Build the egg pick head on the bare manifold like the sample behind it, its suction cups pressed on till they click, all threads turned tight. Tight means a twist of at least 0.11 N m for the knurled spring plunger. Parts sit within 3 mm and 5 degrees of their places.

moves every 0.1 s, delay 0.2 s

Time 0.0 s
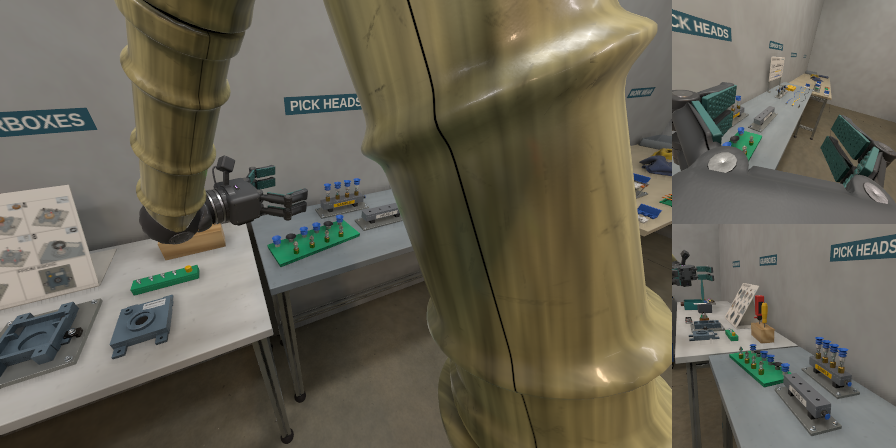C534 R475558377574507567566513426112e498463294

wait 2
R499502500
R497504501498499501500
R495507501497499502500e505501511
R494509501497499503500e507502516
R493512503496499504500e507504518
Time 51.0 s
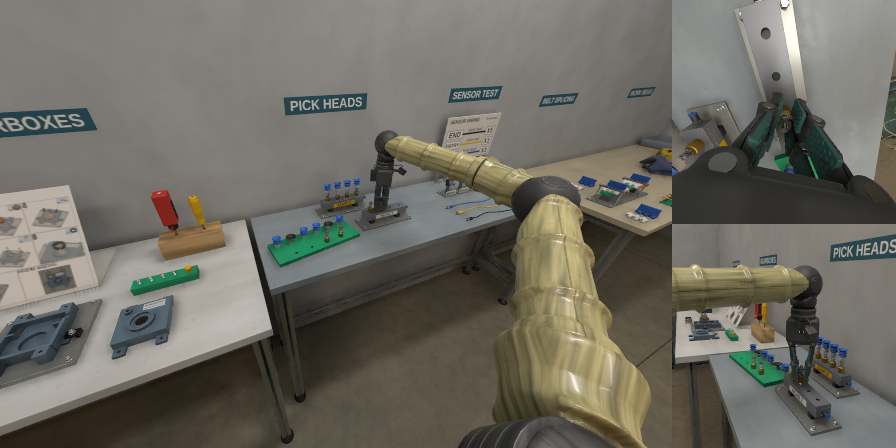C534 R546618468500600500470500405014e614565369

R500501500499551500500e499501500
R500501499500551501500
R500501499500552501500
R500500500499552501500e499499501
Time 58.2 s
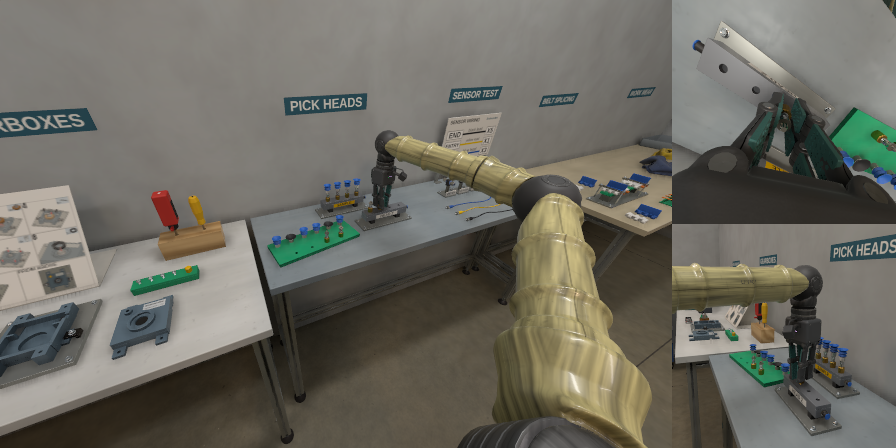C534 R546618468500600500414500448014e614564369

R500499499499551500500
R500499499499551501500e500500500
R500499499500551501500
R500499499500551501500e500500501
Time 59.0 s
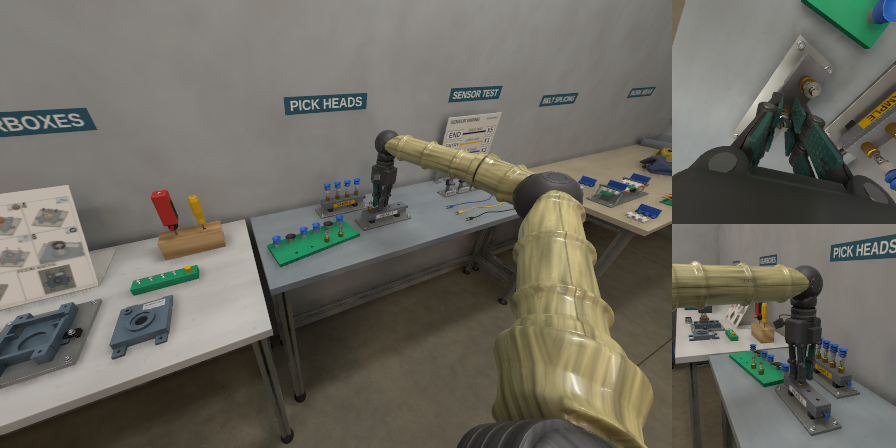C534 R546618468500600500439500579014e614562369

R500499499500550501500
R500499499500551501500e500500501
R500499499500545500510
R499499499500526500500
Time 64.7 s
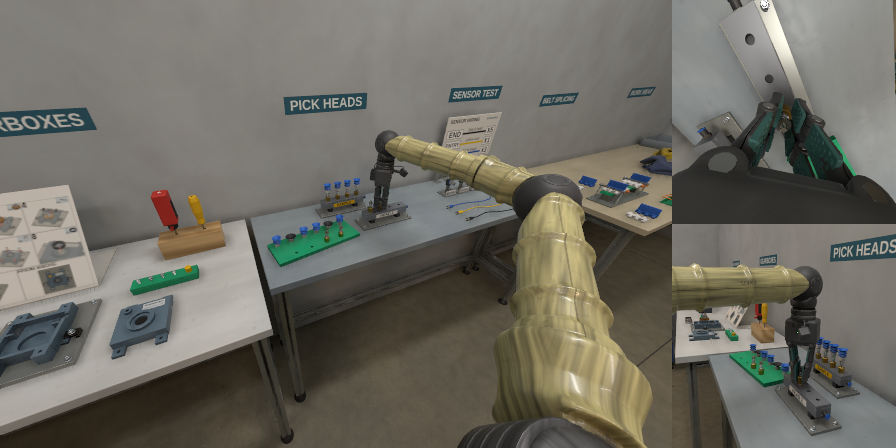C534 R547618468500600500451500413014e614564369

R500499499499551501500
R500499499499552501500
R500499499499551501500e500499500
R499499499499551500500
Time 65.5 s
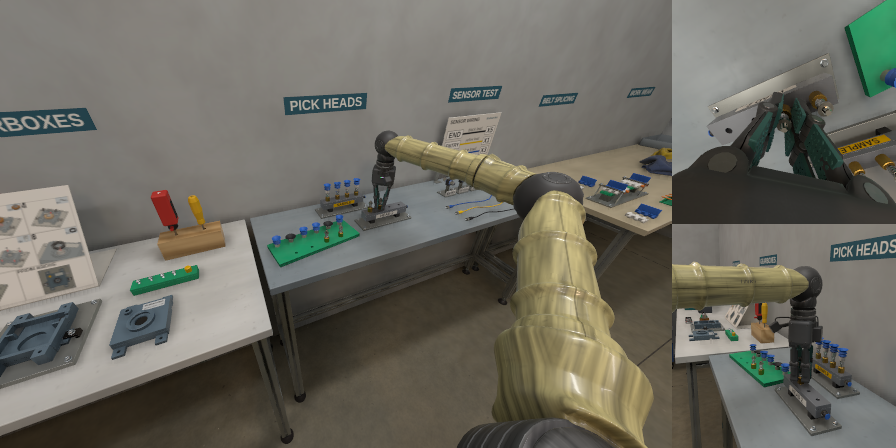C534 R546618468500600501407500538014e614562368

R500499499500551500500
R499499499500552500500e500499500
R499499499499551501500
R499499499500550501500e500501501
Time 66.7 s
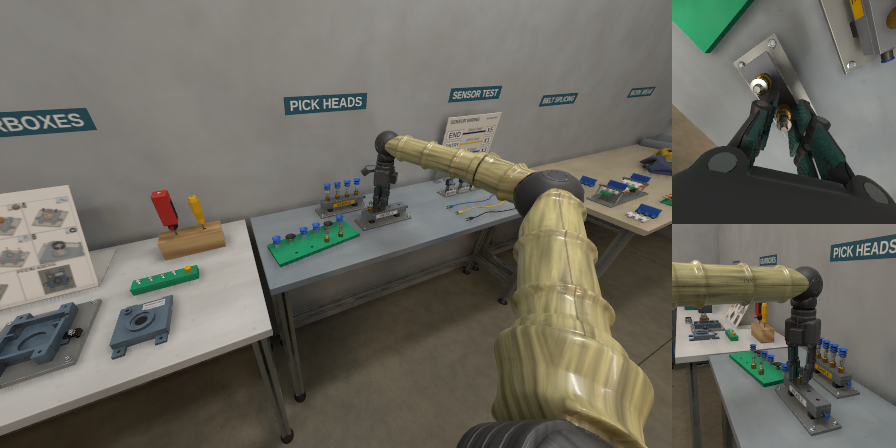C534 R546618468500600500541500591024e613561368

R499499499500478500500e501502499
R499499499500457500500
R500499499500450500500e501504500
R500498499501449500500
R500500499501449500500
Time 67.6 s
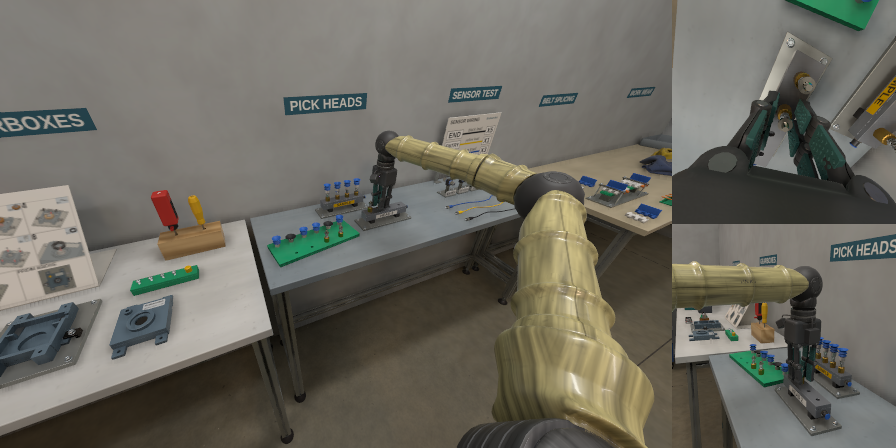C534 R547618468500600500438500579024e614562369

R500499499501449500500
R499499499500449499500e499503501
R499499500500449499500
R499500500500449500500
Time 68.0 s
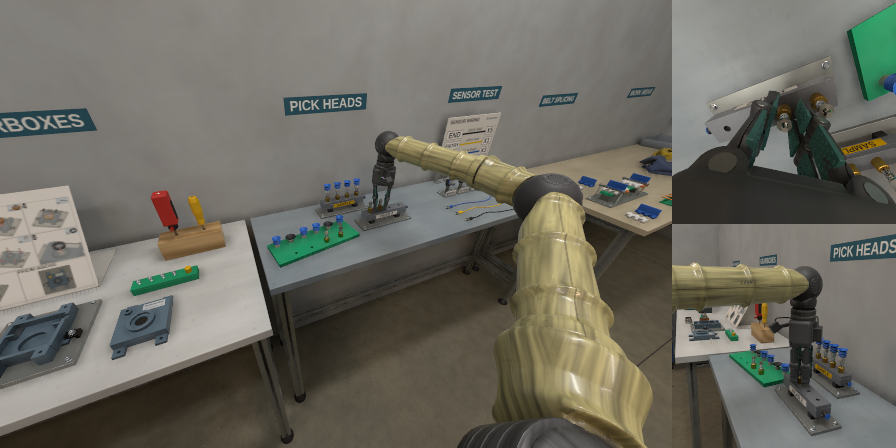C534 R546619468500600500401500514024e614563368

R499499499501449500500e501502500
R499499499501449500500
R500499499500450500500
R500499500500449499500e499502501
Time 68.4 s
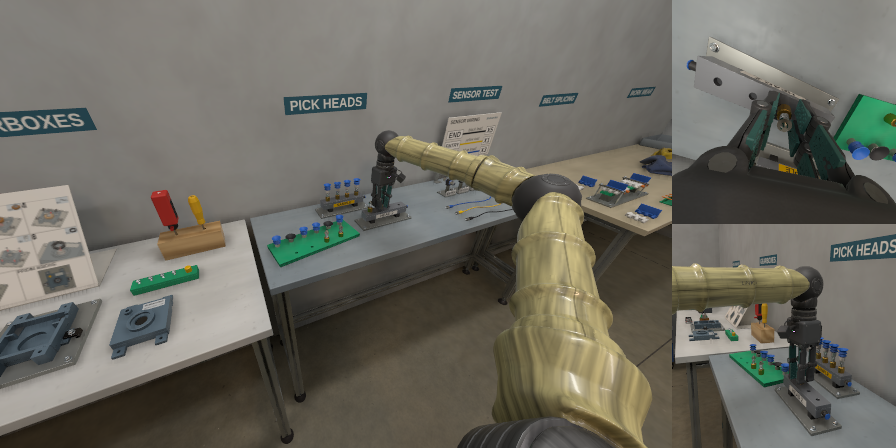C534 R546618468500600500420500441024e614564369

R499499499501449499500
R499499499501449500500
R500498499500449500500e500501500
R500499499500449500500
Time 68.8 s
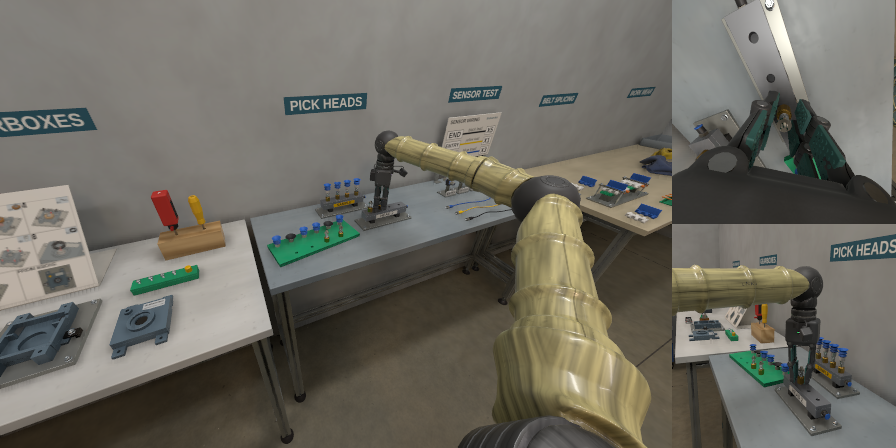C534 R546618468500600500492500400024e614564369

R499500500500449500500e500503500
R499499500501449500500
R499499499501450499500
R499499499501450499500e501502499
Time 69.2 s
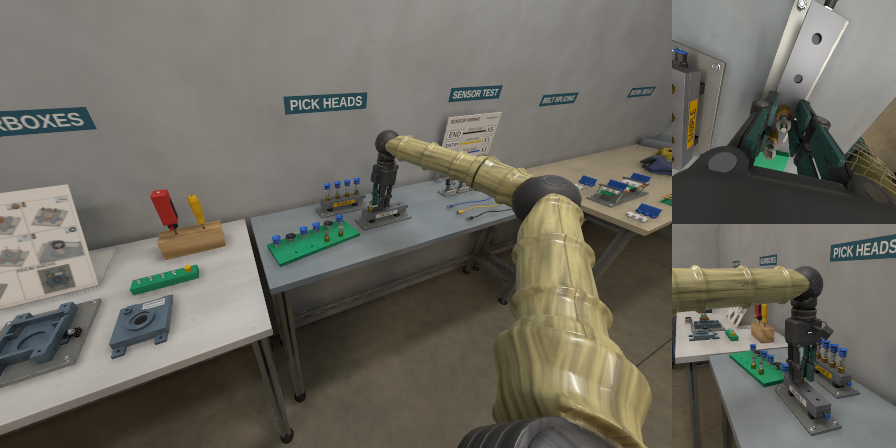C534 R546618468499600500565500424024e614565369

R499499499500449500500
R500499499500449500500
R500499500500459500476e500501500
R499499499500479500500
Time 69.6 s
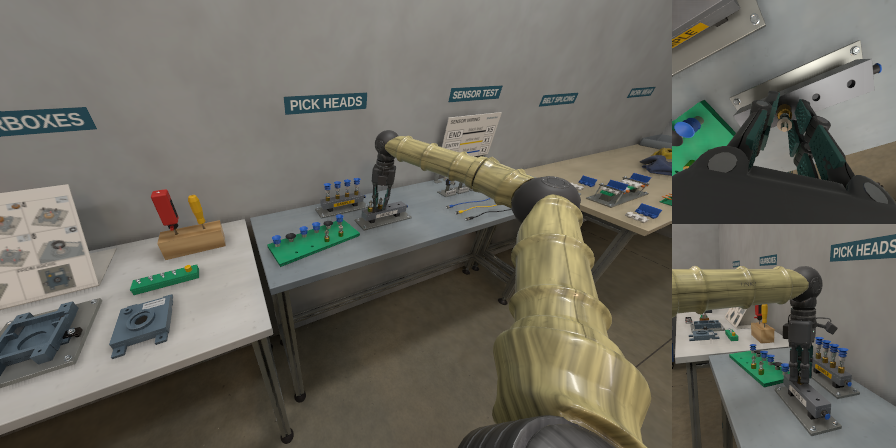C534 R546618468500600500598500481024e614565369

hold
hold
R500500499500510500500
R500500499500530500500e500502501
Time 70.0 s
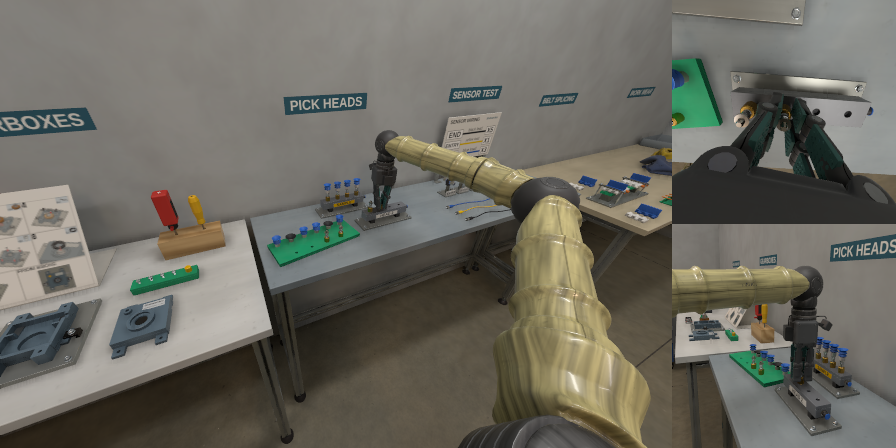C534 R546618468500600500598500518014e614565369

R500500499500545500500
R499500499500550500500
R499500499500551500500e499499501
R499500499500551500500
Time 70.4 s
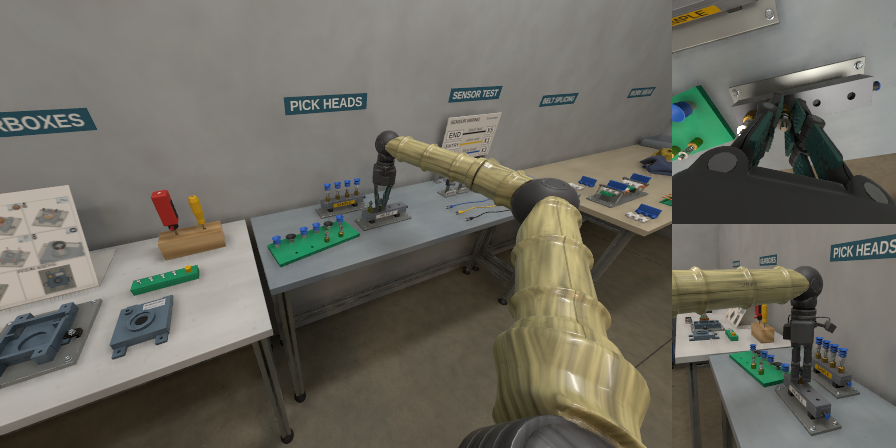C534 R547618468500600500596500471014e614565369

R500500499499551500500
R500500499499551501500e500500500
R500500499500551501500
R500500499500551500500e500500500
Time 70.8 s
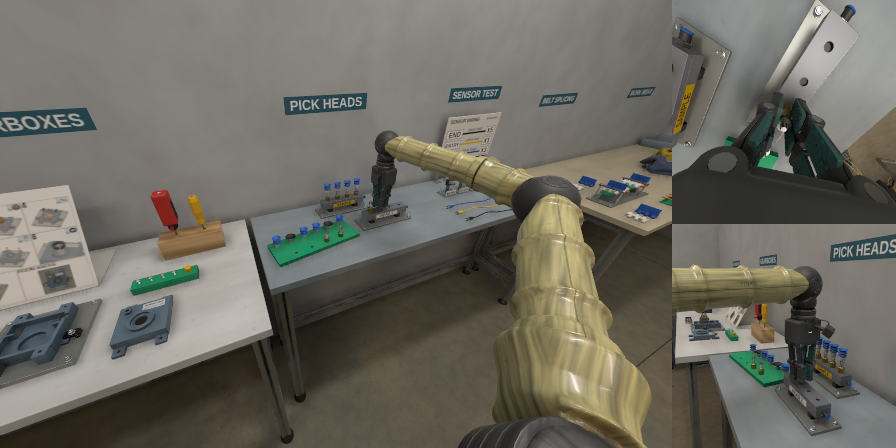C534 R546618468500600500555500417014e614564369

R499500499499550500500
R499500499499550501500e500500500
R499500499500551501500
R500500499499551500500e500501500
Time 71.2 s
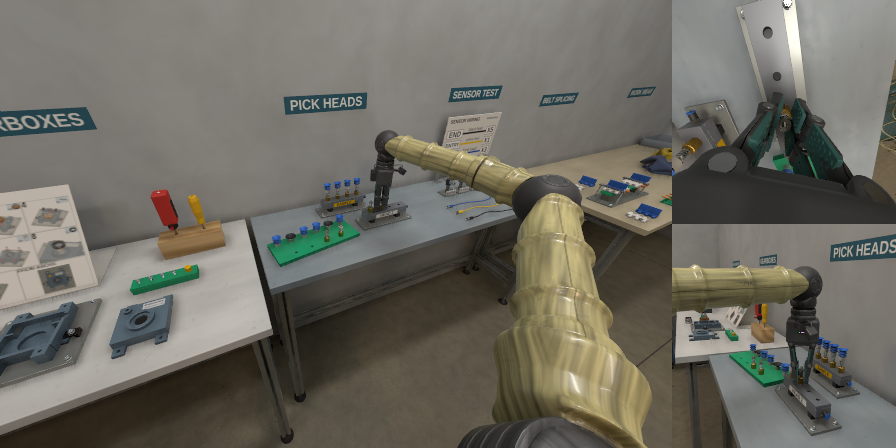C534 R546618468500600500473500404014e614564369

R500500499499551501500
R500500499500551501500
R500500499499550500500e499499500
R499500499499551501500
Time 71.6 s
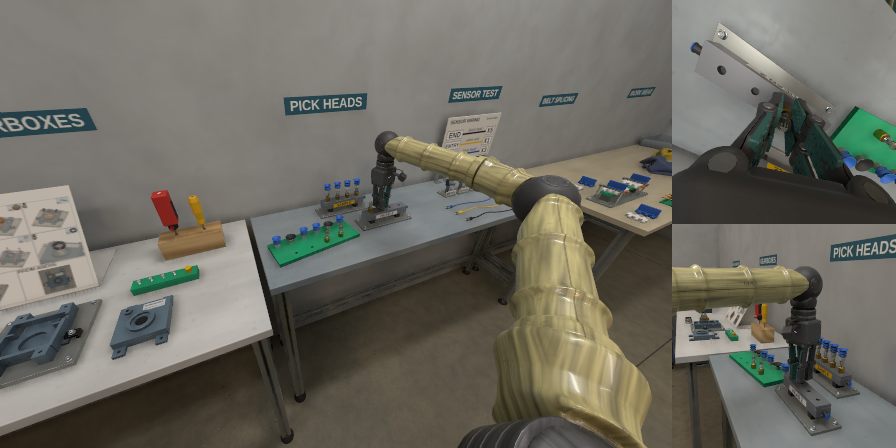C534 R547618468500600500418500442014e614564369

R499500499500551501500e500499500
R500499499499551501500
R500499499499551501500e500502501
R500499499500551500500
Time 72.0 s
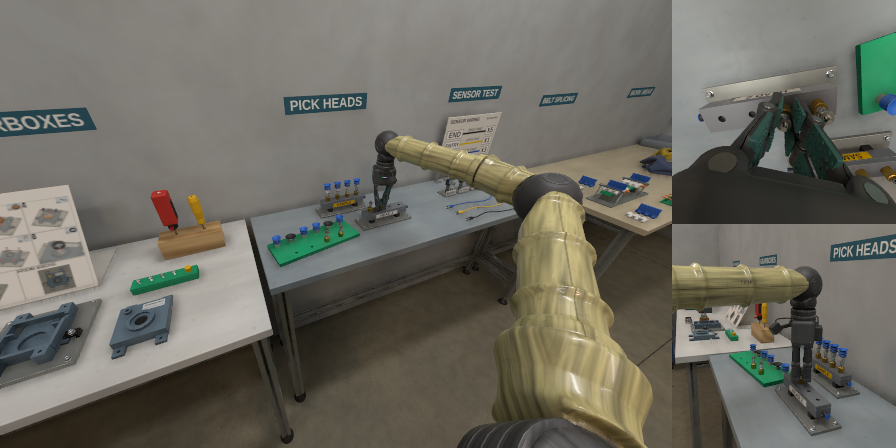C534 R546618468500600501401500515014e614563369

R499499499500551500500
R499499499500551501500e500499500
R499499499500551501500
R500499499499551501500
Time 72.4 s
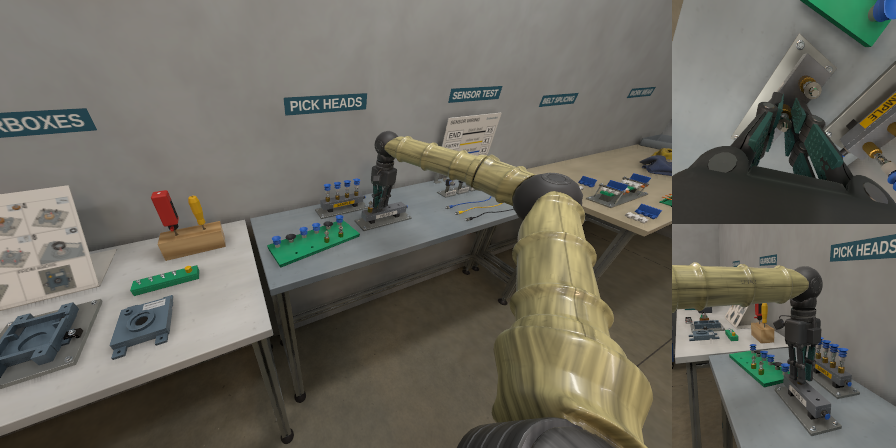C534 R546619468500600500440500580014e614562369

R500499499500551501500e500501501
R500499499500550500510
R500499499500533500500
R499499499500513501500
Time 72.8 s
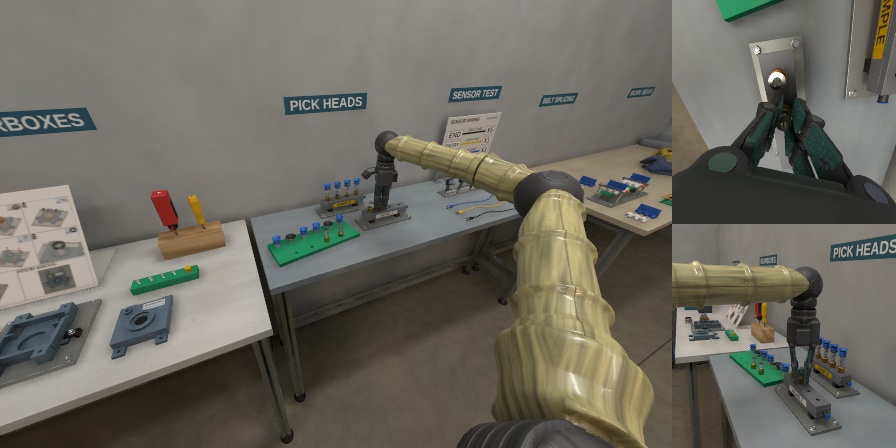C534 R547618468500600500513500599014e614562368

hold
R499499500500500500500
hold
hold
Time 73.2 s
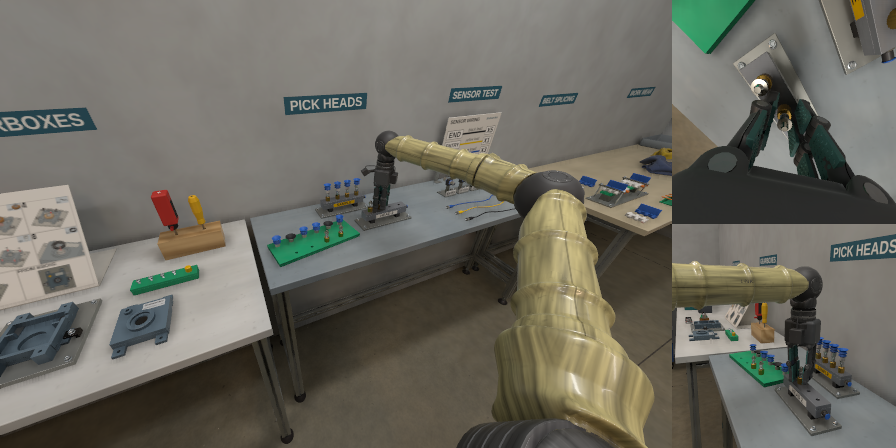C534 R547618468500600500542500591024e614561368

hold
R500499499
R500499499500499500500
R500499499500483500500
R499499499500462500500e500501500
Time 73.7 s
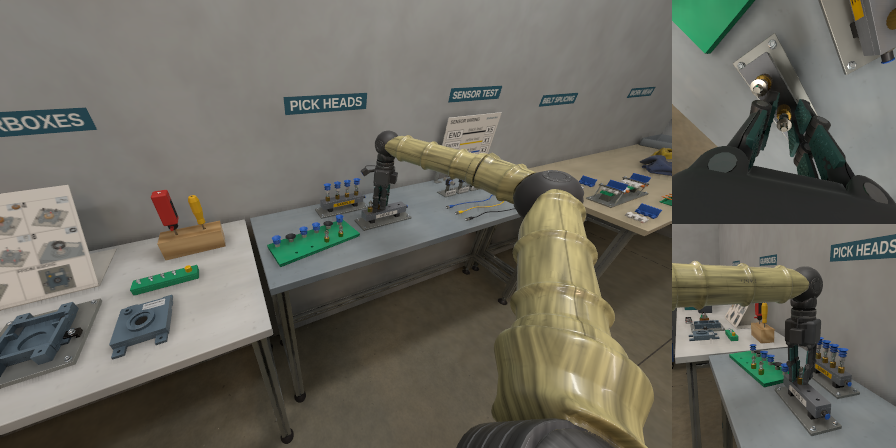C534 R546618468500600500541500591024e613561369

R499499499501451500500
R499500500501449499500e500502500
R500499500500449499500
R499499499500449500500e500504501
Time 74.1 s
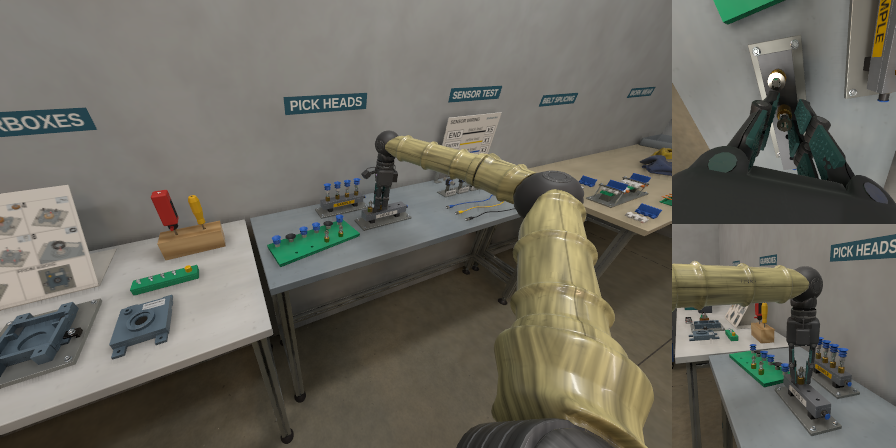C534 R547618468500600500486500599024e614562368

R499499499500449500500
R500500499501448499500
R499499500501448500500e500503501
R499499499500449500500
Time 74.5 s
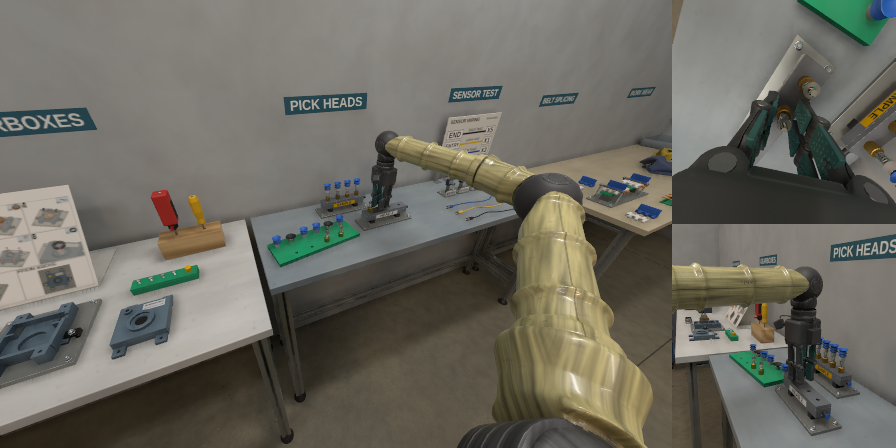C534 R546618468500600500421500561024e614562369

R500499499500449500500
R499499500501449500500e500501500
R499499499501449499500
R500500499500449499500e500503500
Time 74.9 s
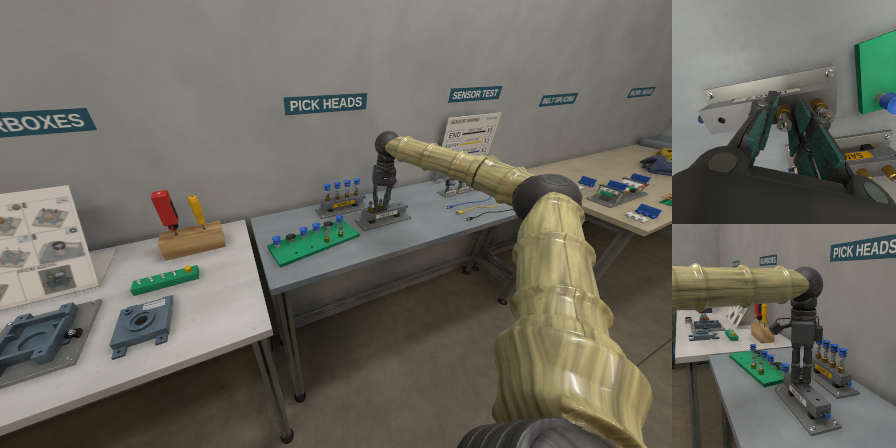C534 R546618468499600500401499487024e614563369

R499499500500449500500
R500500500500449500500
R499499499501448500500e501503500
R499499499501448500500
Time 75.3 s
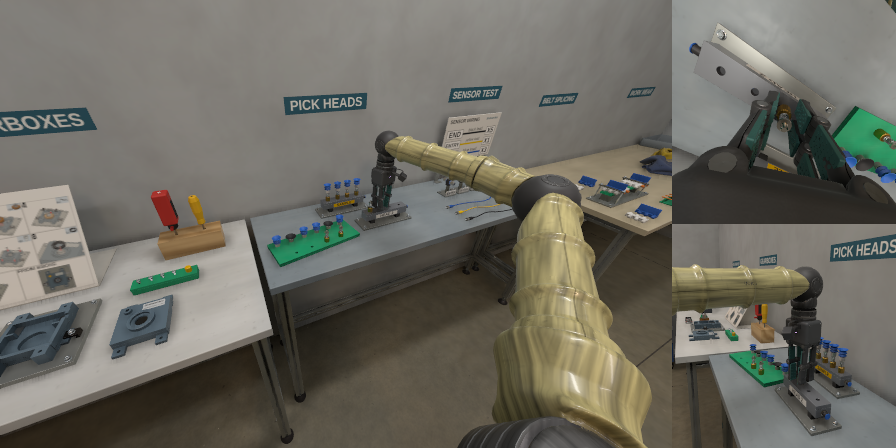C534 R546618468500600500438500422024e614563369

R500499499501449499500
R499498499501449499500e500501500
R499499499500449500500
R500500499500449500500e500503501
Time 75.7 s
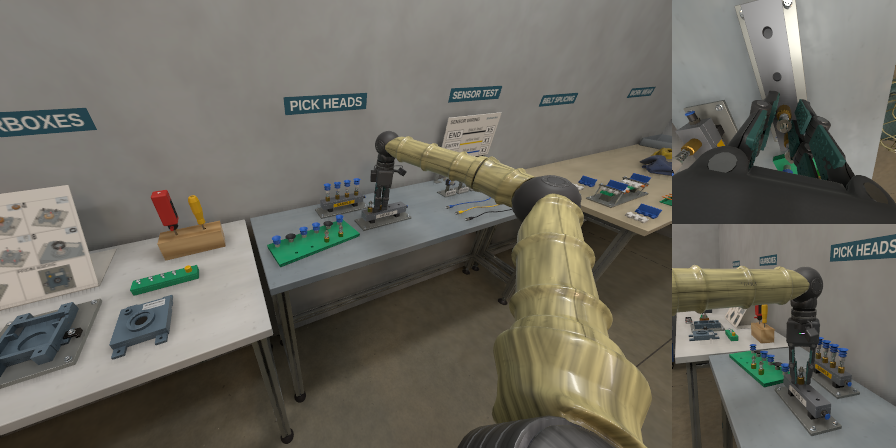C534 R547618468500600500501500400024e614564369

R500499500500449500500
R499499499501449499500
R499499499501449499500e500502500
R499499499500448500500
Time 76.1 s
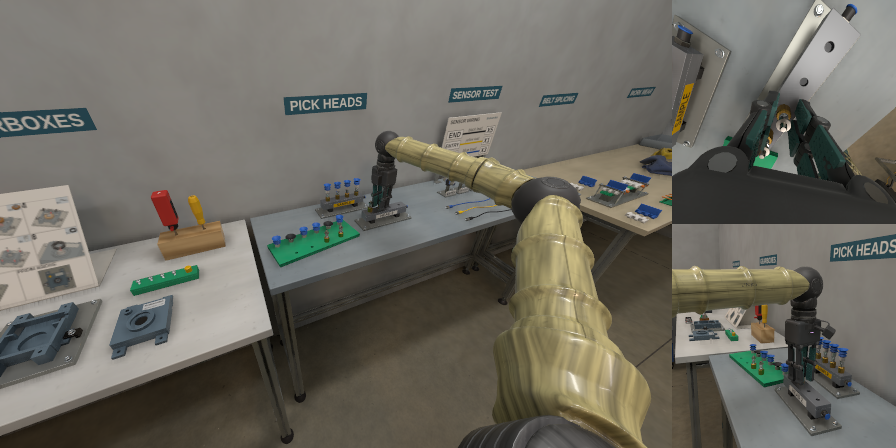C534 R547619468500600500571500429024e614565369

R500499500500458500476
R500499500500479500500
R499499499500495500500
hold
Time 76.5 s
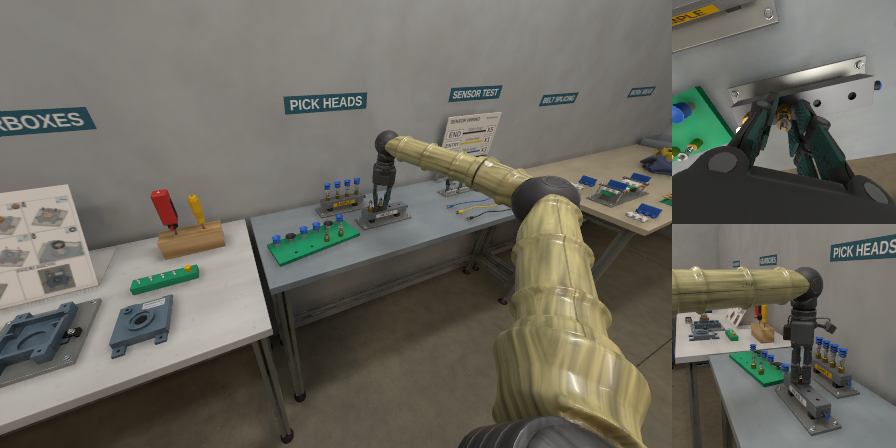C534 R546618468500600500600500494019e614564369

R499499499500510500500e501504500
R499499499500530500500
R500499499500544500500
R499499499500550500500e500500500
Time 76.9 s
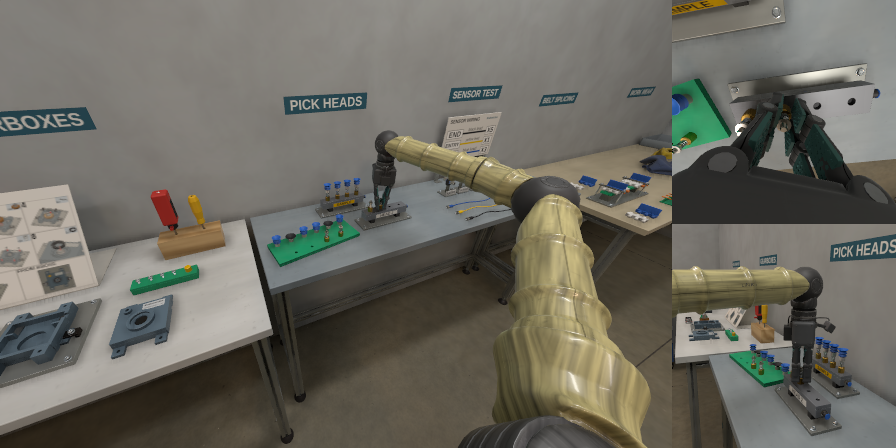C534 R546618468500600500600500493014e614566369

R499499499500551500500
R499499499500551501500
R499499499500551500500e500498499
R500499499500550500500
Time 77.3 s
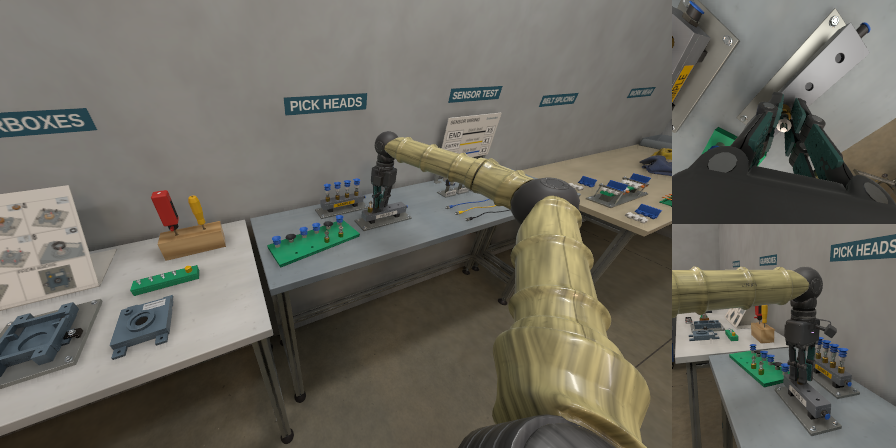C534 R546619468500600500564500423014e614565369

R500499499500550501500e500501501
R500499499500551501500
R499499499500550501500
R499499499499550501500e500500500
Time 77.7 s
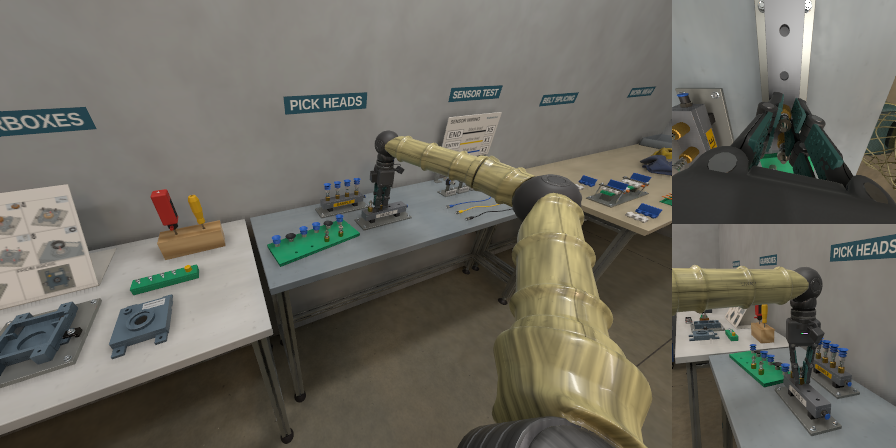C534 R547618468500600500492500400014e614564369

R499499499499551501500
R499499499500551501500e500501501
R499499499500550500500
R500499499499551500500
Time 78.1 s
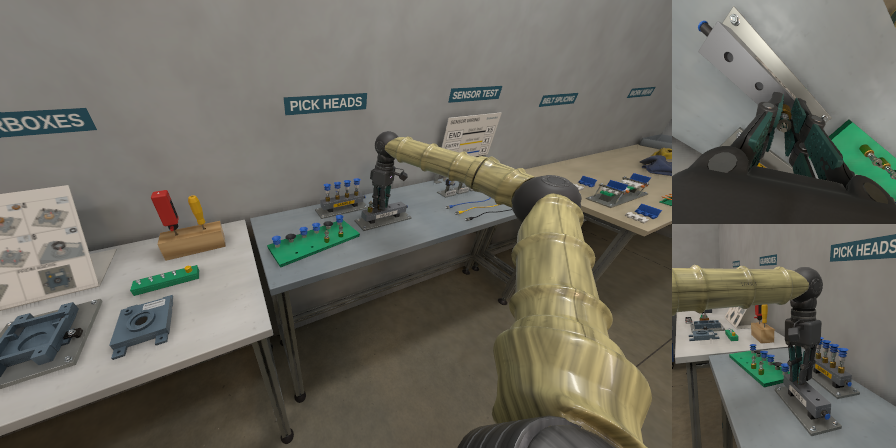C534 R546619468500600500432500427014e614564369

R500499499499551501500e500501500
R500499499500550501500
R500499499500550501500
R499499499500551501500e500498500
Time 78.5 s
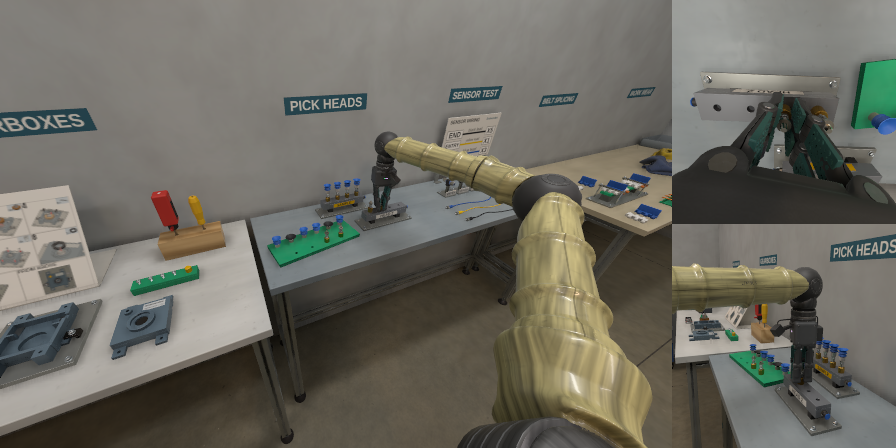C534 R547619468500600500400500495014e614564369

R499499499499551501500
R499499499499550501500e500501500
R500499499500550501500
R500499499500551500500
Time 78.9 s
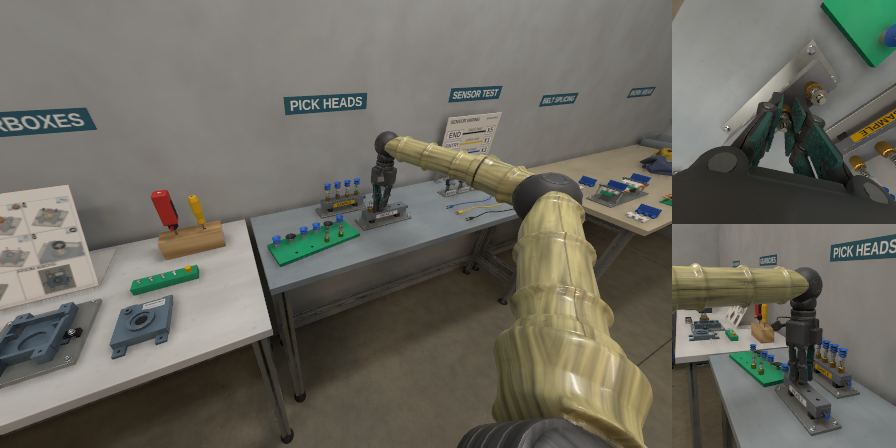C534 R546619468500600500431500573014e613563369

R500499499500545500500e500499500
R499499499500525500500
R500499499500508500500
hold
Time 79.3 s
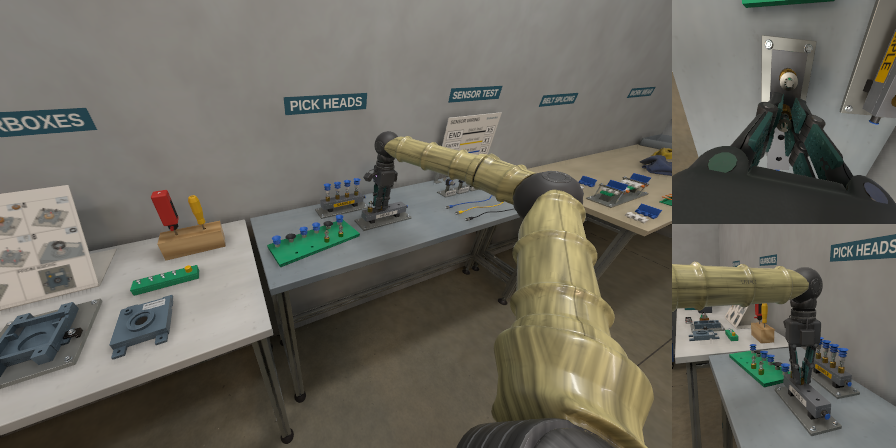C534 R547619468500600500487500599014e614562369

R500499499500501500500
hold
R499499499500502500500
R499499499500505500500
R499499499500506500500
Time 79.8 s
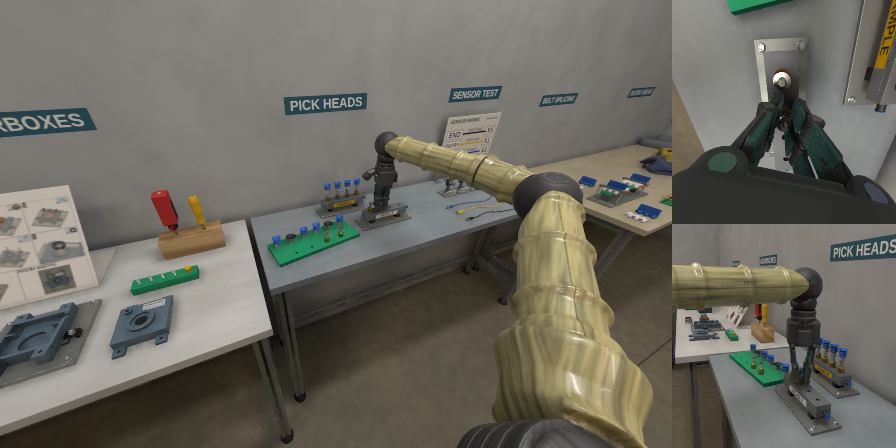C534 R547619468500600500494500600014e614562369

R500499499500504500500
hold
hold
R500499499500501500510
